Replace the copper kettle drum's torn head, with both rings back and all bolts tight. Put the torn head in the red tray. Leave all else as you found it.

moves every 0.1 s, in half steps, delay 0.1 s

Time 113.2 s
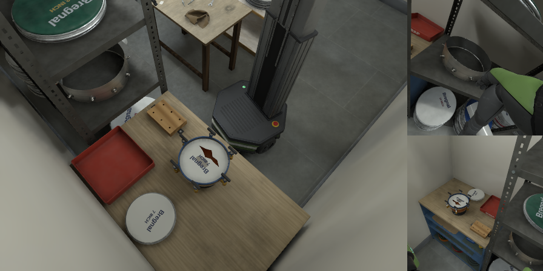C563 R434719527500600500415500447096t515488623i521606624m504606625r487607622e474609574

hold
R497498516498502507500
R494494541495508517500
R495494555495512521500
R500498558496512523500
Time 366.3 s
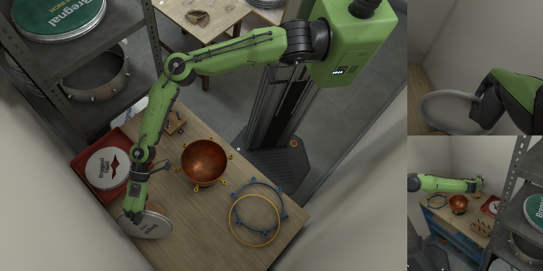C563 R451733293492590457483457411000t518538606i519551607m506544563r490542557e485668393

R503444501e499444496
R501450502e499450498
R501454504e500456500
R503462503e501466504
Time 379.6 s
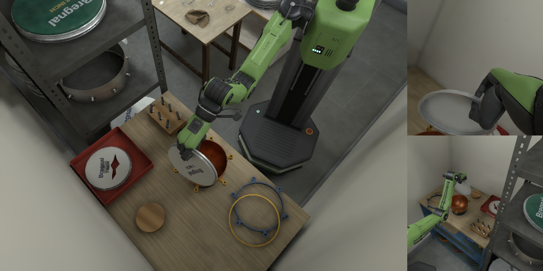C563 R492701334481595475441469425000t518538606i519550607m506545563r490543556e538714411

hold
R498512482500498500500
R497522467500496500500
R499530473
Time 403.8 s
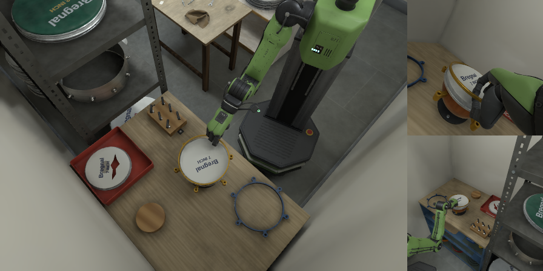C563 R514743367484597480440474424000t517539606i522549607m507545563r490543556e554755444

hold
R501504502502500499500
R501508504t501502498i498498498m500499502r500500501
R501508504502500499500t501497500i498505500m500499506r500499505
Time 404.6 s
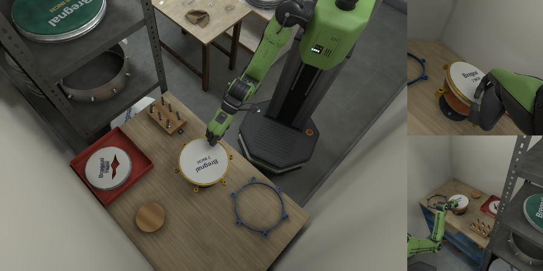C563 R515745368485597481440476424003t518533607i520559608m506543572r490541562e554755445

R501500502t500500499i499501500
hold
R503500501i500499500
hold
hold
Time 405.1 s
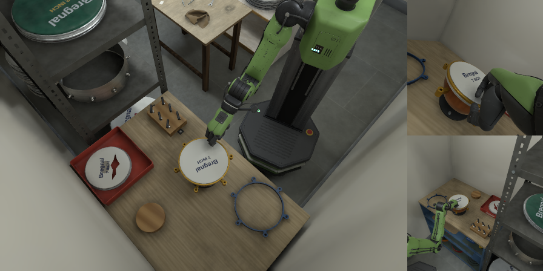C563 R515745368485597481440475424006t518532606i518563608m506543574r490540566e554755446

hold
R500478500
R499456498501502497500
R498438488506502493500
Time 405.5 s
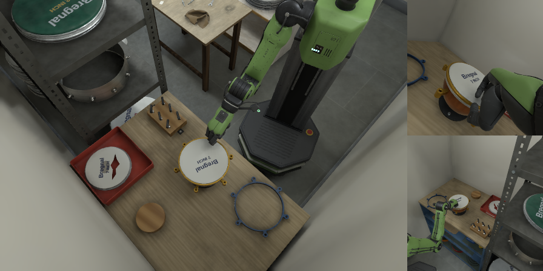C563 R515742368485597481440476424006t518532606i518562608m506543574r490540566e554755445

R497430480512500491500
R500422477516498490500
R504426482515498488500
R503454490
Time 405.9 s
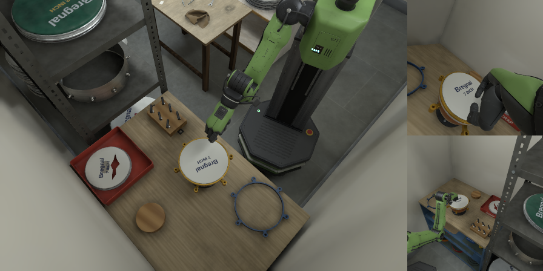C563 R515727365491599489438486422006t518532606i518562608m506543574r490540566e549744430

R501482497
hold
R500500500500500500500
hold
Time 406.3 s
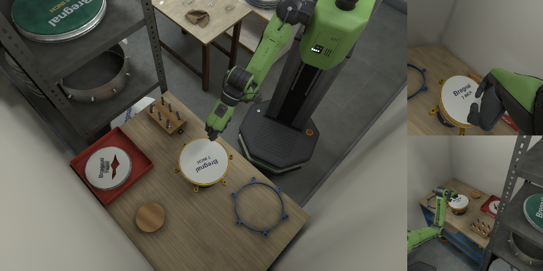C563 R515723364494599492438489422006t518532606i518562608m506543574r490540566e547738425

Rt500497504i499505506m500500504
Rt500485514i497517515m499504521
Rt499472518i502532517m497525543
Rt499467512i505532509m499552543
Rt499472503i506521501m500555526
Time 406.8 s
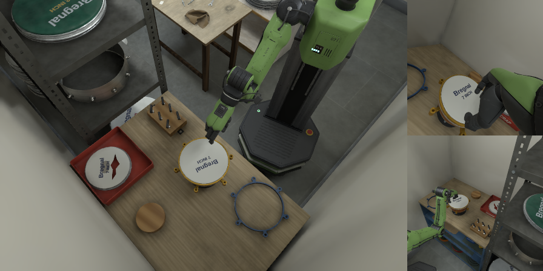C563 R515723364494599492438489422033t518517621i516582624m505548600r490540566e547738425

Rt498485498i505510498m503534506
Rt498493498i503505499m502516500
Ri502503499
hold
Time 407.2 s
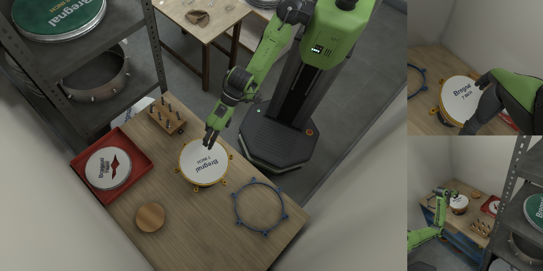C563 R515723364494599492438489422096t515489623i523605624m506604625r490540566e547738425

hold
Rt500499500
R499502498t500508502i500499500m500497500
R496516482505498496500t500517502i500491500m500488500
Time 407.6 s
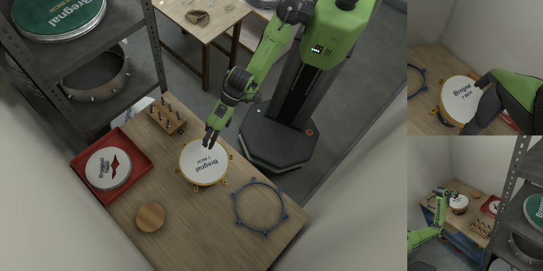C563 R515723364493599492438489422096t515488623i524602626m506606625r490540566e547738425

R491534463510496492500t500515501m500488500
R487544454512496491500t500510500i500494499m500488500
R488546455510496492500t500508499i500492499m500488500
R494530472t500511500i500490500m500488500
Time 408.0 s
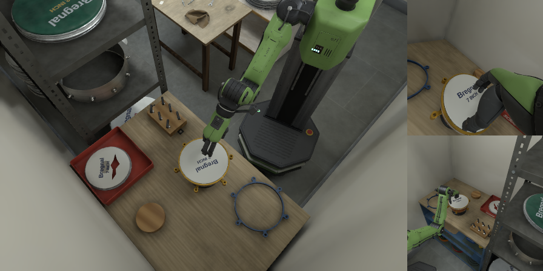C563 R514731357499600499440498420071t515505625i523592626m506591625r490540566e548737422

Rt500512500i500490500m500488500
R502500499t500511500i500489500m500488500
R500500500500500500500t500509500i500489500m500488500
Rt500509500i500488500m500488500
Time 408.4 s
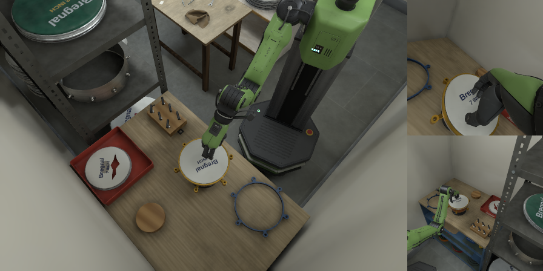C563 R513733354500600500440500420042t515519625i523577626m506575626r490540566e548736421

R500500500t500508500i500494500m500495500
Rt500504500i500494500m500496500
Rt500501499i500497499m500498499
Rt500501500i500497500m500498500 B500500508
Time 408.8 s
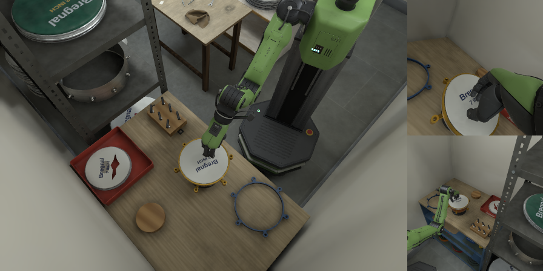C563 R513733354500600500440500420025t515527625i523567626m506566626r490540566e548736421

Rt500501500 B500500524
B500500542
R503500497 B500500555
R503500497 B500500564
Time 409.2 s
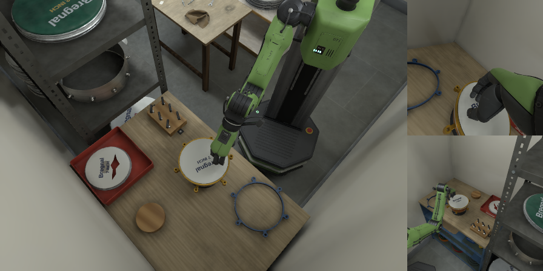C563 R523733345500600500447500415022t515528625i523566626m506565626r490540566e552736416

B500500567
B500500564
B500500555
B500500542
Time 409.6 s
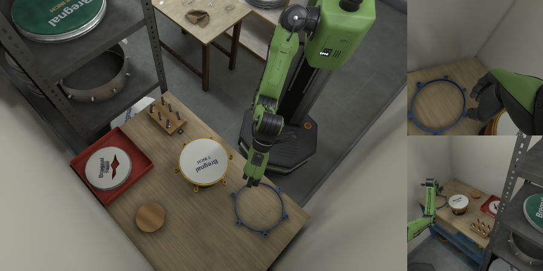C563 R550733326500600500465500407022t515528625i523565626m506565626r490540566e564736402

B500500525
R499500503
hold
hold
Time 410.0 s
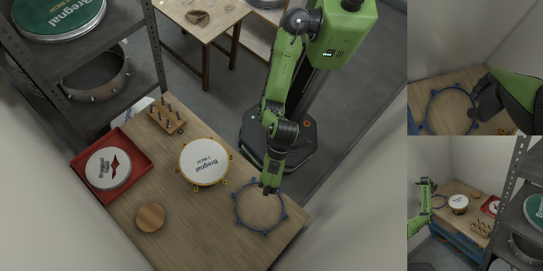C563 R559733322500600500470500404022t515528625i523565626m506565626r490540566e570736396

R500500500
hold
hold
R492520460
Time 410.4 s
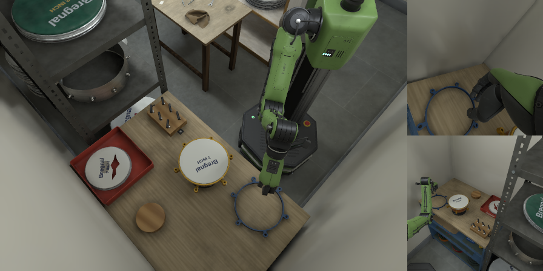C563 R559733322500600500470500405022t515528625i523565626m506565626r490540566e570736397

R483542423500498500500
R482558409
R482564411498498501500
R484570421498496501500
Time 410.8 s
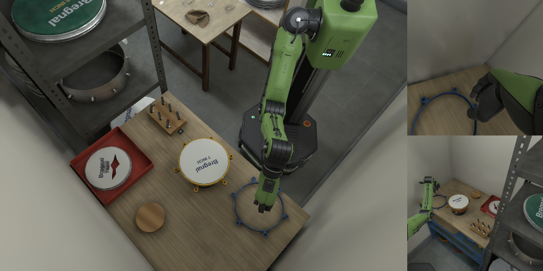C563 R555743307501600501471501404022t515528624i523565626m506565626r490540566e570732393

R487576428
R488586438498498501500
R492588448496498501500
R495578468496498501500
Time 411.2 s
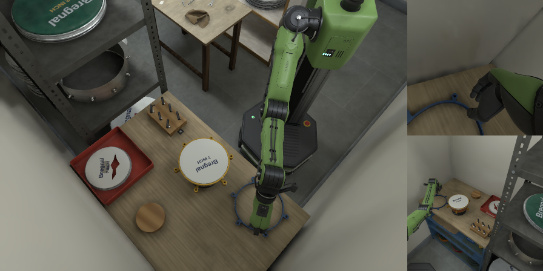C563 R552760293501600501473501404022t515528624i523565626m506565626r490540566e570723388

R498562484498498501500
R500546494
R499534498
R500520500
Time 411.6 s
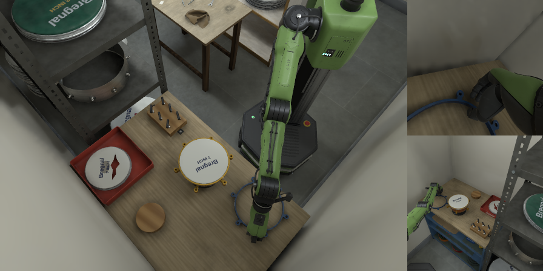C563 R552773289500600501474501403022t515528624i523565626m506565626r490540566e570718385

hold
hold
Rt500505500i500494500m500495500
hold
Rt500506500i500493500m500494500
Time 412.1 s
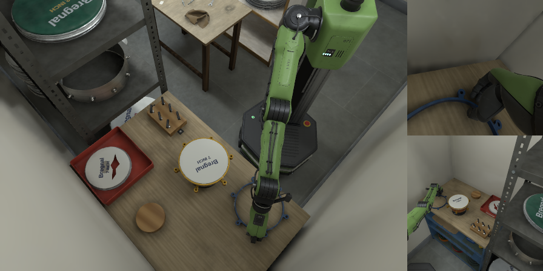C563 R552774289500600500474500403020t515528625i523564626m506564626r490540566e570717385

Rt500506500i500493500m500494500
Ri500493500m500494500
Rt500507499i500493499m500494499
Rt500507499m500495499
